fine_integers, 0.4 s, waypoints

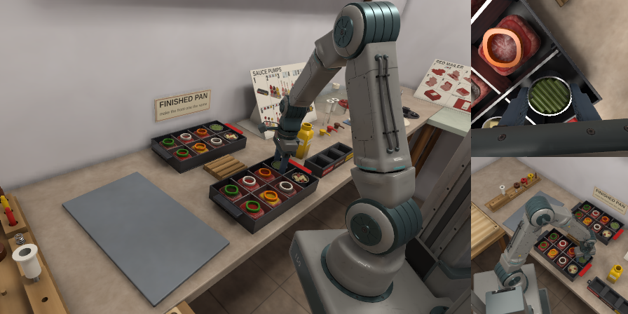R 130 -417 42, 0 0 -100, 0 -100 0, 54. Base. Camera 473 369 578, -19 -83 -53, -98 15 12
13047,-41703,4244,-31391,0,-37,5415,0,0,0

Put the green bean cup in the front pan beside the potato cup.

13048,-41717,4238,-31390,-6,-38,6915,0,-1,-2
